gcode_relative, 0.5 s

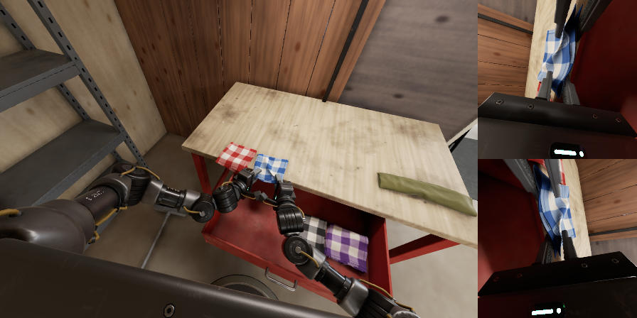R 554 -64 831, 93 18 -32, 34 -7 94, 19. L 569 17 833, 83 -46 -33, -33 7 -94, 20. Base. Camera 125 14 1458, 63 12 -77, 18 -98 0

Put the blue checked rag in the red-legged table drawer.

T1 G91 G1 X-2.1 Y0.1 Z-5.8 A0.0 B0.0 C0.0 S2.7
T2 G91 G1 X-2.3 Y1.5 Z-6.4 A0.0 B0.0 C0.0 S2.5
